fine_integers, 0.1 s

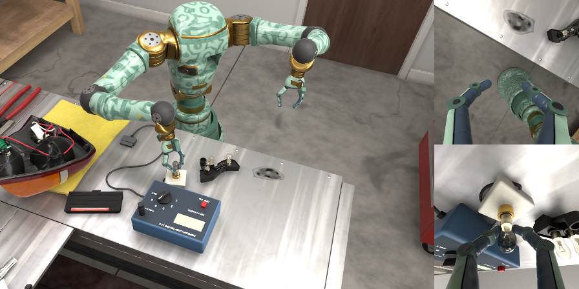R 471 -244 59, 38 4 -92, -26 96 -6, 10, tips 0 -11 96, 0 11 97. L 461 119 172, 12 -19 -97, -35 -93 14, 33, tips 0 22 97, 0 -22 96. Camera 1151 -484 919, -61 33 -72, 43 90 5
47058,-24391,5916,-3730,27242,-125,1036,0,-1058,9635,0,1068,9661,46140,11940,17160,29186,-5089,2236,3345,0,2248,9660,0,-2188,9641

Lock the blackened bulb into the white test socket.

46856,-24438,5824,-3760,27444,-116,0,0,-272,9335,0,-66,9222,46147,11936,17155,29189,-5088,2235,3359,0,2256,9658,0,-2170,9721
